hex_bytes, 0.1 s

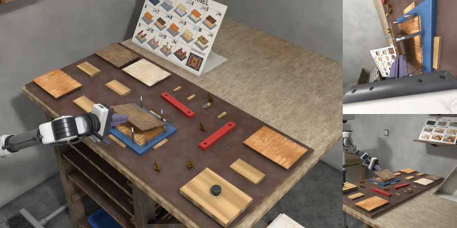R -154 864 1035, 66 37 65, -26 93 -27, 1. Base. Camera 1837, 0 63 77, 100 0 0

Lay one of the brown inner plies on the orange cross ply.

80682D816800800800E0C800800800
